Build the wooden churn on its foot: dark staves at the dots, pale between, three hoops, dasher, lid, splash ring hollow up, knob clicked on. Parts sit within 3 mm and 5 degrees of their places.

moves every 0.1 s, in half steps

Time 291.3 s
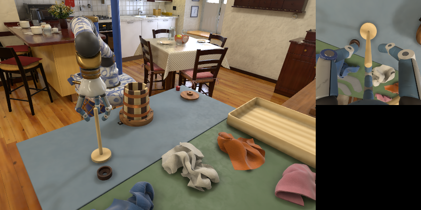C529 R446597404500600501579500561047t500468647i527516647m472516647e420534481

Rt500517500i491495502m509495502
hold
Rt500516500i491495502m509495502
Ri488493499m512493499
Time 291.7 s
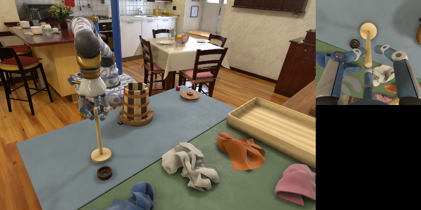C529 R446597404500600500579500561024t500485647i519511649m481511649e420534481

Ri488493498m512493498
hold
hold
Rt500501499i494497497m506497497
Rt500501498i491496495m509496495
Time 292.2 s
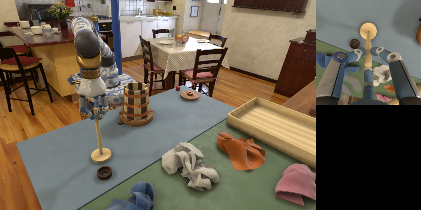C529 R446597404500600500579500561011t500486647i511506648m489506648e420534481

Ri489495494m511495494
Rt500503497i487494492m513495492
Ri485494492m515495492
R500496500t500506498i483495491m516495491
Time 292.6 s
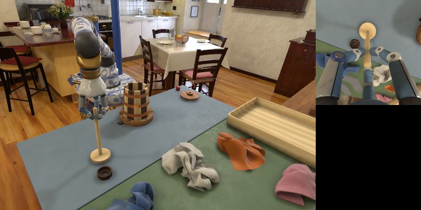C529 R446597404500600500579500561009t500485646i511504647m490504647e420534481

R499474502
R502450507
R513432528
R522420551
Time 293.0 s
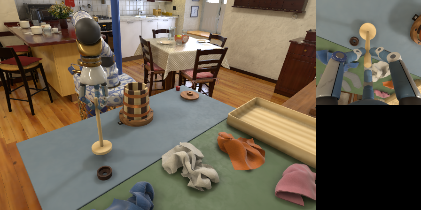C529 R448585408500600500579500561009t500485646i510505647m490505647e421531484

R526418567
R528420573500500500500
R528418573
R526420572
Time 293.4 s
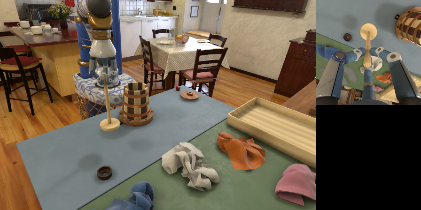C529 R454568423500600499579501561009t500485647i510505647m490505647e421519496

R528422573
R529422575
R532430580
R535440588
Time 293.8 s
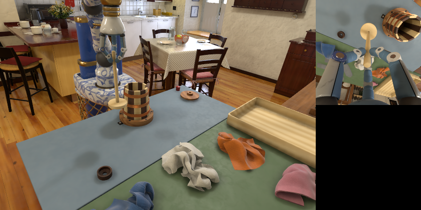C529 R460552440500600499579501561009t500485647i510505647m490505647e423511509

R538456593
R540470598
R541484601
R542496605
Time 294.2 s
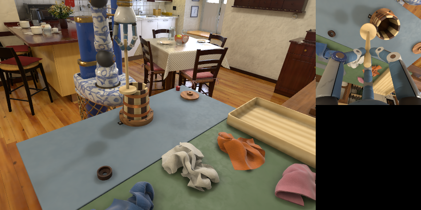C529 R469547461500600499579501561009t500485647i510505647m490505647e426504526

R539502600
R537502595
R530502573
R520502550
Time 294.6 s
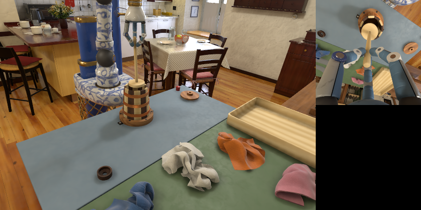C529 R476547479500600499579500561009t500485647i510505647m490505647e429501543

R510500525
hold
hold
hold
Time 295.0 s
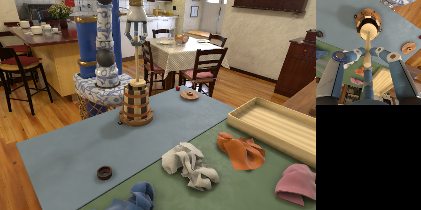C529 R476547481500600500579500561009t500485647i510505647m490505647e429501546

R494512498
R490528498
R490546498
R494560498
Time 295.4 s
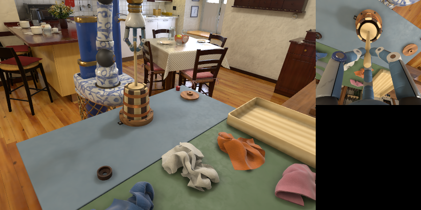C529 R475555481500600500579500561009t500485647i510505647m490505647e429501548

R498570499
R498578499e507500509
R498580499
R498580499
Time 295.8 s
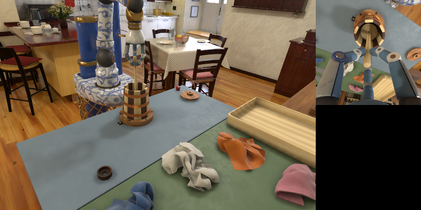C529 R474572481500600500579500561009t500485647i510505647m490505647e430501549

R499576502
R499572502
R498558499
R498542499
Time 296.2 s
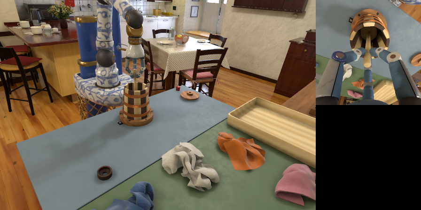C529 R474586481500600500579500561009t500485647i510505647m490505647e429501546

R500520500
hold
hold
hold
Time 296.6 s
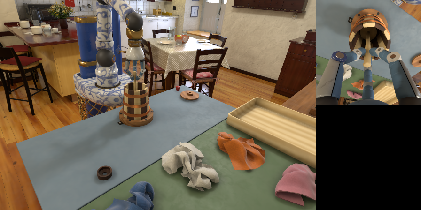C529 R474588481500600500579500561009t500485647i510505647m490505647e429501545

R500500500
hold
R499502504
R499504504
